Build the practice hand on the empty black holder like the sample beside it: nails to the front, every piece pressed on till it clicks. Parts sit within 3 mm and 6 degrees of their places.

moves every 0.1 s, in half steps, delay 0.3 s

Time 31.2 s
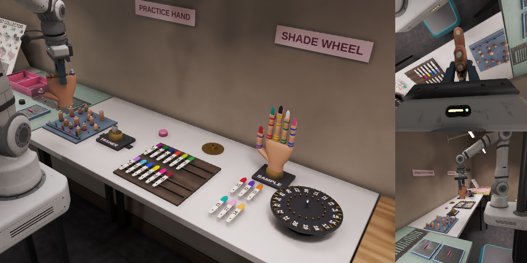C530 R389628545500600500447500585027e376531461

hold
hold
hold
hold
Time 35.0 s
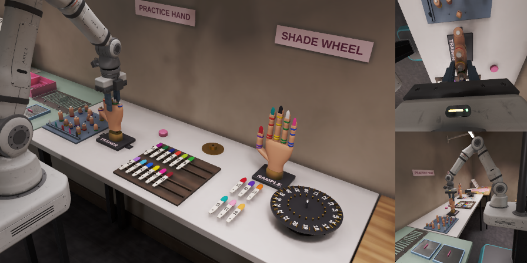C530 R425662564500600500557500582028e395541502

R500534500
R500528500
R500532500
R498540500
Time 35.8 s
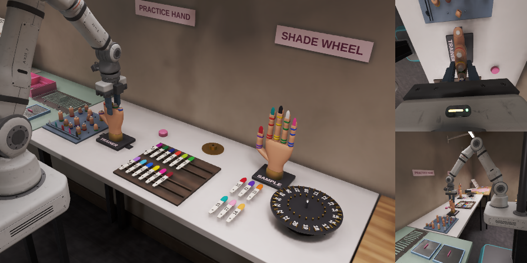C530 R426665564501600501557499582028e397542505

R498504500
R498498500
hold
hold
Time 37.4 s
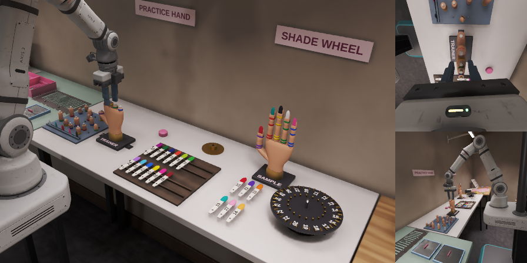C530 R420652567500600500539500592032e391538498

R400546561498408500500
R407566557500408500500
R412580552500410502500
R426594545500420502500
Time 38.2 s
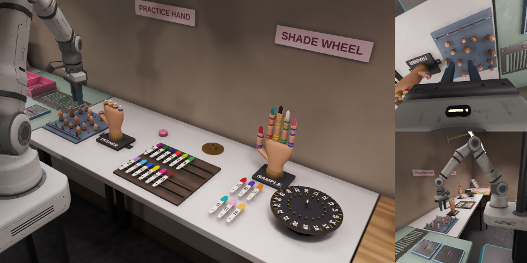C530 R383673589500600499426501567032e380550522

R500512500
hold
hold
R500500500
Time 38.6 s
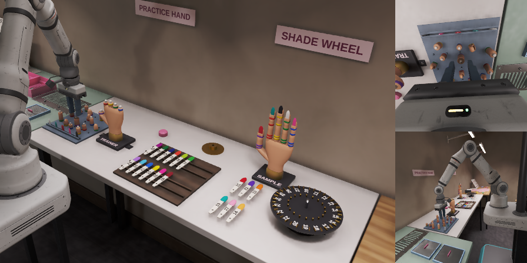C530 R380682591500600499417501556032e379554528

hold
hold
R502518500
R502538500
R502548500
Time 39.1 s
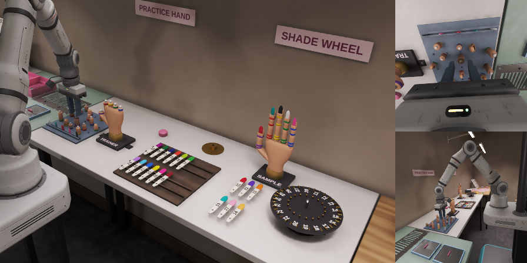C530 R381682590500600500418500557032e379554528

R500544500
R500530500
R500516500502500500468
hold
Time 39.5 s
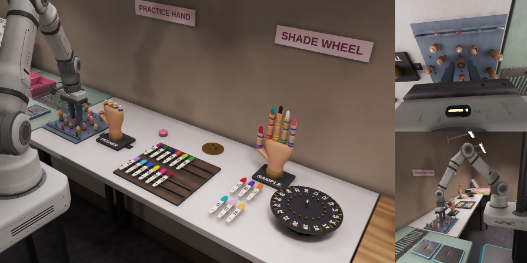C530 R381691591500600499418501557032e379559533

hold
R498500500
hold
hold
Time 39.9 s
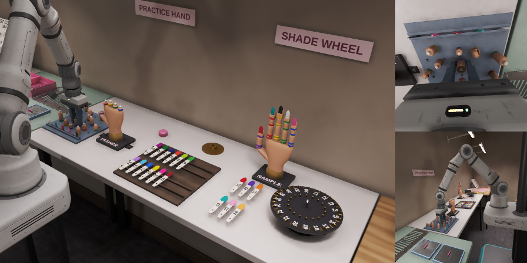C530 R381693591500600500418500557021e379560534

R500498500
R502478499500494500500
R509454496500484500500
R528430484498456500500
R545416473498426500500
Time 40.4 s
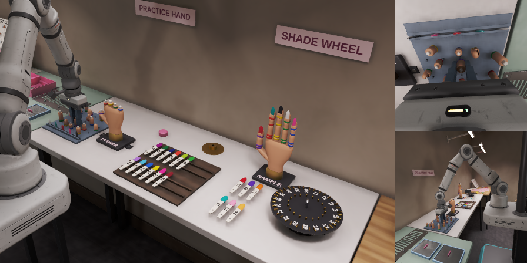C530 R381692591500600500417500556020e379559533

R554418469500410500500
R554426469500404500500
R554436469499402498500
R557438468499402498500
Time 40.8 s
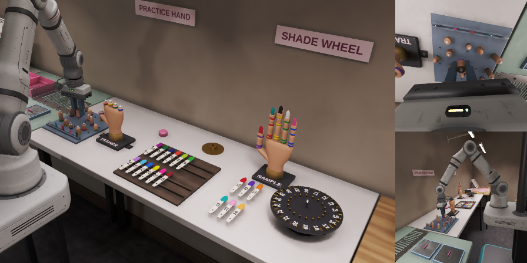C530 R388677587500600500402500520020e383549521

R563436465499404498500
R566440464498410500500
R557462468498434500500
R542484477500458500500
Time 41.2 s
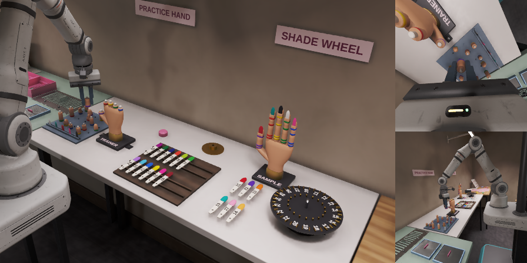C530 R400663580500600500413500450020e387542509

R524496487500480498500
R507500496
hold
hold
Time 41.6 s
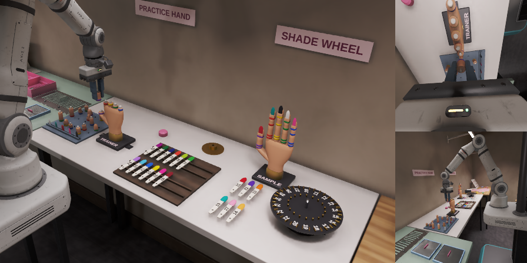C530 R411656574499600500442500418020e389540504

hold
hold
hold
R500522500
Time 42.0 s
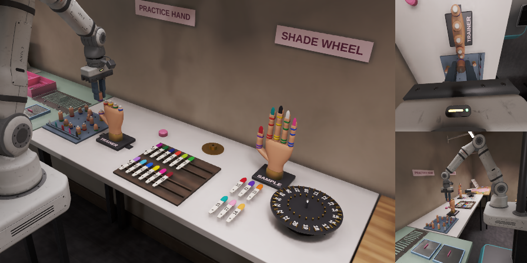C530 R411656574500600500443500418020e389540504

R500542500
R500546502
R500536500
R499526498
R500520500
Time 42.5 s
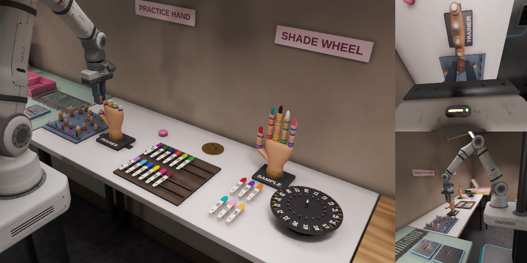C530 R411661574500600500443500418020e390542508

R500514500
R500508500
R500504500
hold
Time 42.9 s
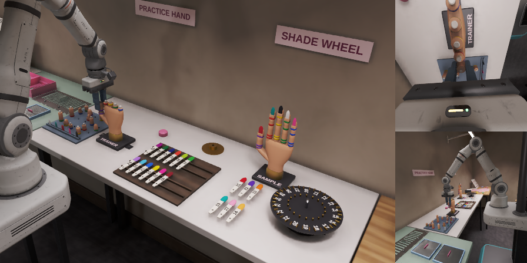C530 R411667574500600500443500418020e391544510

hold
R500512500
R500520500
R500526500
R500532500
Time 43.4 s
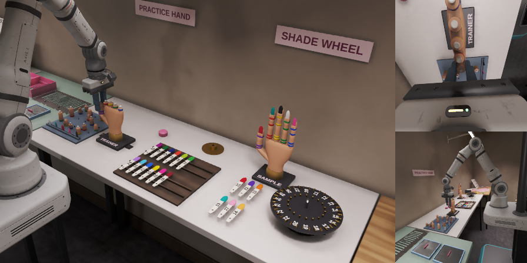C530 R411667574500600500443501418020e391544511

R500534500
R500528500
R500518500
R500506500
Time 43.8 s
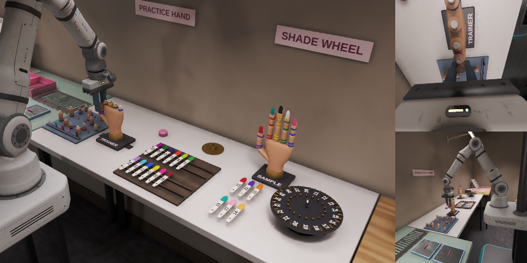C530 R411668574501600501443501418020e391544511

R500498500
R500494500
R500492500
hold
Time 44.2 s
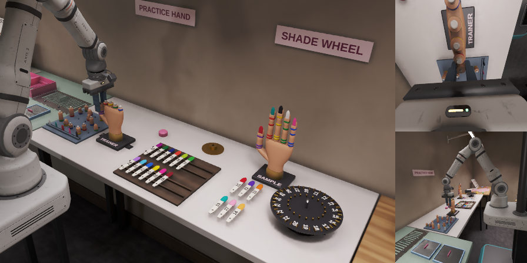C530 R411668574500600500443500418020e391544511

hold
R500492500498498500511
hold
R500492500500500500500
hold
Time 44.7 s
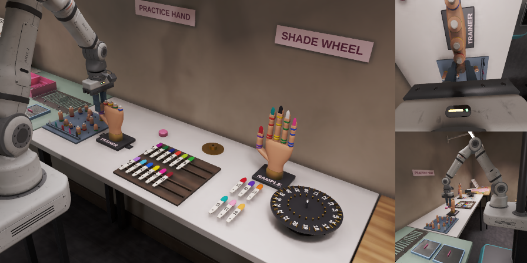C530 R411668574500600500443500418020e391544511

R500490500
R500468500
R497448503
R491438512500498500500
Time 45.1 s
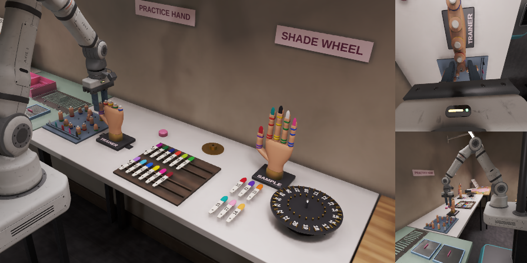C530 R411666574500600500443500418031e391543510

R479456536500494500496
R465496564500492500500
R454534584498490500500
R451558589498486500500
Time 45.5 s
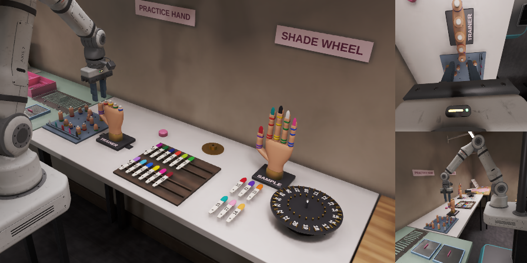C530 R409655578500600501445500417031e388541506

R451568587500484500500
R454574584502484500500
R457576580502486500500
R458576575502488500500
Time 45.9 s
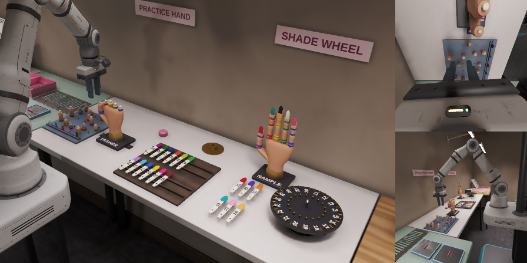C530 R399665596500600499453499412027e386551523

R468564560502492500500
R478548540502494500500
R489528522
R494512507
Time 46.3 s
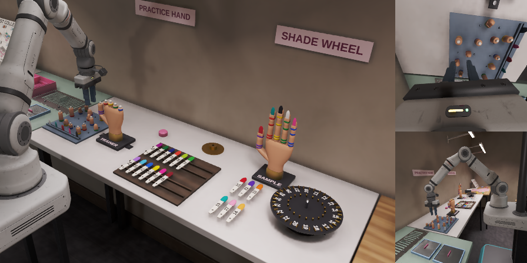C530 R390681612500600499461500408027e384565539

hold
hold
hold
hold
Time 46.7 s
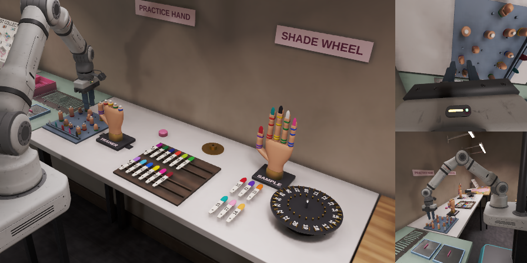C530 R388685614500600500462500408027e383568542

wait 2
R500516502500490500500
R500532502500482500500
R498540501500486500500
R498536500
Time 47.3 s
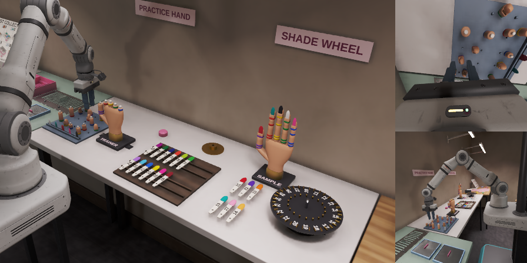C530 R388686614500600500464500407027e383569542

R500524498
R500514498500500500473
R500506500
hold
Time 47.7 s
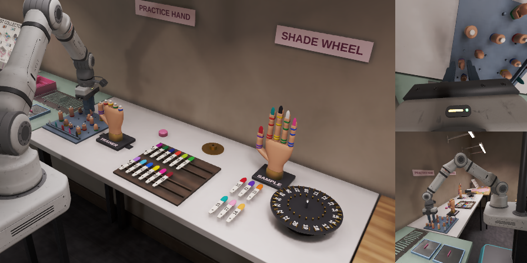C530 R388693615500600500470500405027e383573545

hold
R500494500500502500500
R500476498500508500500
R503454497500520500500
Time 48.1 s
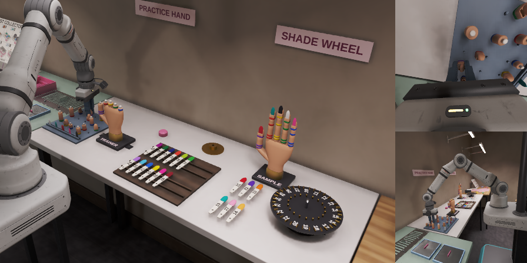C530 R388694615500600500470500405016e383573545

R507436485500548500500
R514428475500576500500
R517430469500592502500
R518440467500596502500
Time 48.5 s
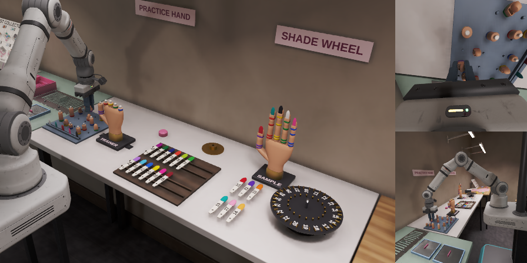C530 R389684613500600500447501415016e383568541

R518448465500596500500
R518452467498596500500
R518456467500598500500
R520460468500598500500
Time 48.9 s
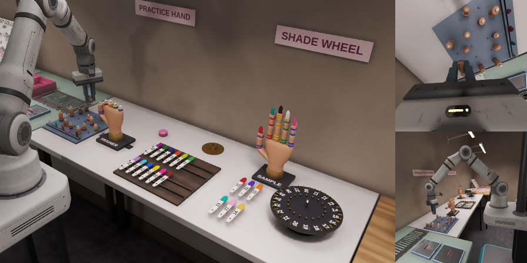C530 R393672606500600501407500462016e385558532

R520460466500598502500
R518462465500596502500
R518462465500596500500
R520462466500598500500
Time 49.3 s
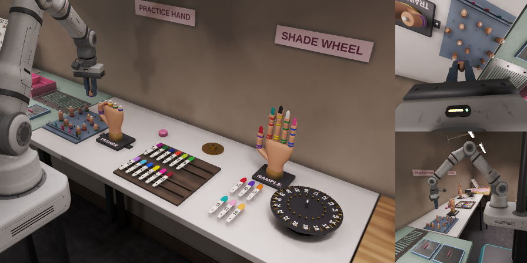C530 R397663599500600500406500533016e386551524

R521462464500598500500
R522464460500596500500
R524464456500596500500
R525464454500598500500
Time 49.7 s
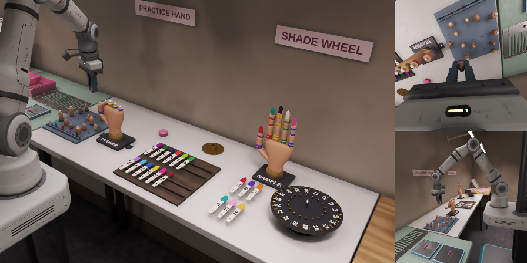C530 R401655592500600500451500587016e386546515

R529466447500596500500
R531474444500590500500
R528496451500570500500
R520516468500548500500
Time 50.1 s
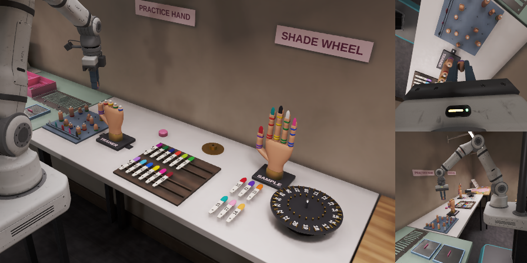C530 R407647582500600500521500598016e387540505

R509516486500526500500
R501506494
hold
R500500500
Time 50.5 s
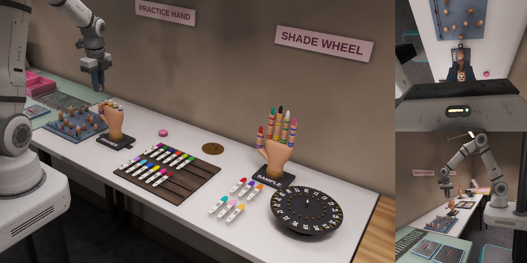C530 R411648574500600500557500582016e388539500

hold
hold
hold
R498522501
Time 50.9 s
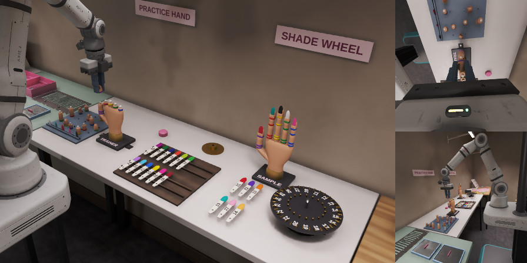C530 R411649574500600500557500582016e388539500

R498542501
R498546501
R500536500
R500524498
R500516500
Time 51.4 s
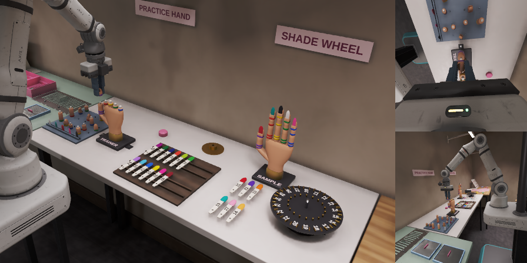C530 R411654574500600500557500582016e389540504

R500512500
R498514500
R500516500
hold
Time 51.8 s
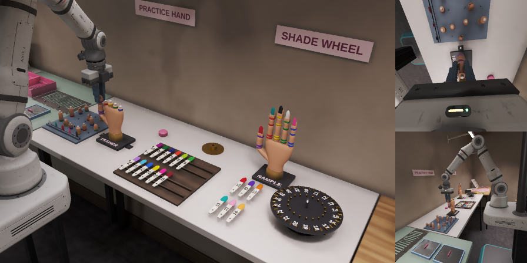C530 R411659574500600501557499582016e390541506

R500512500
hold
hold
R500516500
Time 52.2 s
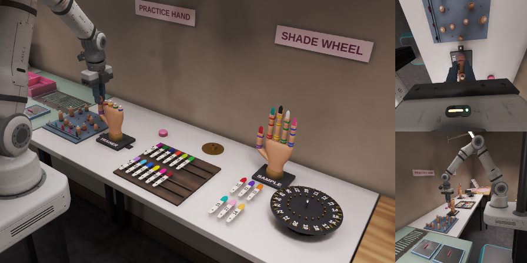C530 R411659574500600501557499582016e390541506

R500524500
R500530500
R500530500
R500528500
hold
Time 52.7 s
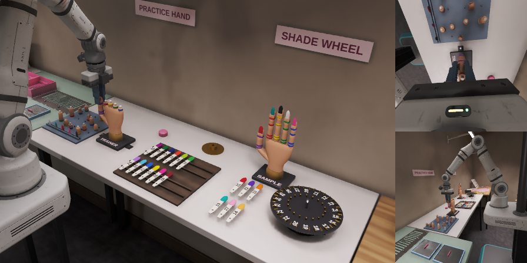C530 R411661574500600501557499582016e390542507

R500518500
R500508500
R498504500
hold
R500502500
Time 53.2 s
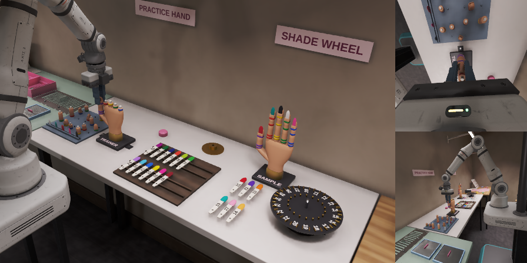C530 R411661574500600501557499582016e390542506

hold
hold
R500502500498500500511
hold
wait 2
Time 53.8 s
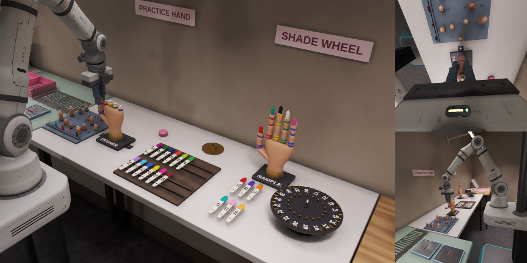C530 R411661574500600501557499582016e390542506

hold
hold
R500488500
R500466500
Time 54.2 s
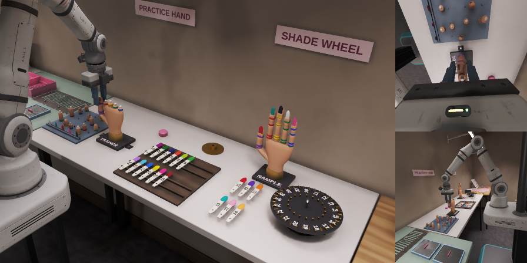C530 R411661574500600500557500582027e390542507

R494446501
R484436500
R461458501500500500487
R434500503
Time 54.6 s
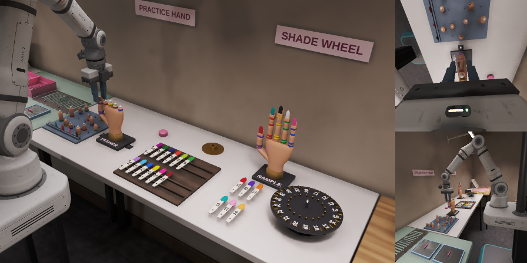C530 R411654574500600500557500582027e389540503

R415542505
R408566506
R410578506
R413584505501502502500
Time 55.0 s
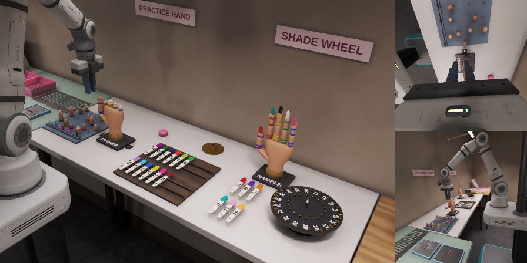C530 R398653575501600500557500582014e384539502

R419588504
R427586504
R444576503
R465558502
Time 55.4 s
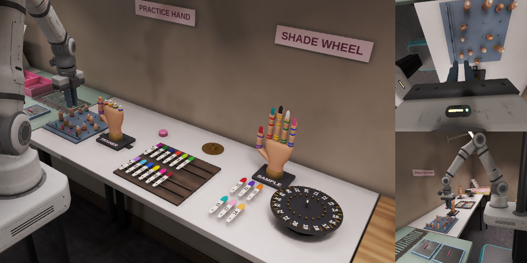C530 R379671576500600500558500582014e378544513

R484536500
hold
R498502500
hold
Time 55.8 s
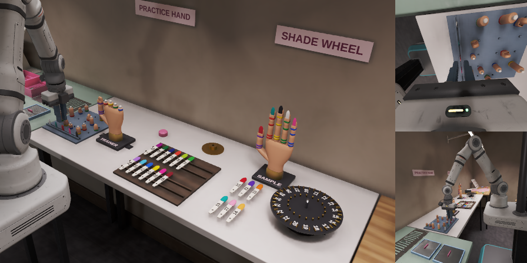C530 R371684576500600500558500582014e374549522

hold
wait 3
R502518499
R502534499
R500530498
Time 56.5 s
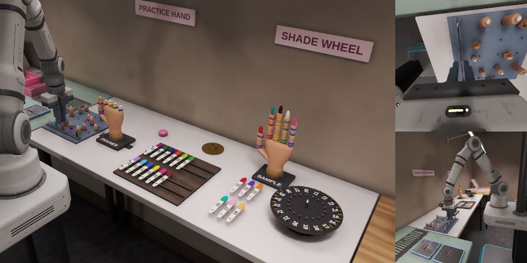C530 R371684576500600500558500582014e374549522

R500516498500500500486
hold
hold
hold
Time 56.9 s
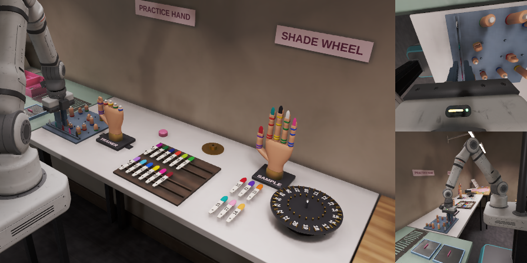C530 R371689576500600500558500582014e374552526

hold
hold
hold
hold
